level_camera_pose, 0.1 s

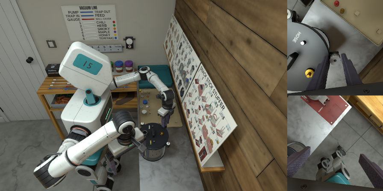R -67 702 378, 0 100 0, -81 0 -58, 128. L 142 943 787, 0 100 0, 68 0 74, 33. Base. Camera 1997, 0 66 75, 100 1 0
R483676344500600500419500442128 L536736447500600500568500574033 B500500500

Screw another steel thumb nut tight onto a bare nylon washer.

L536736447500600500560500580021
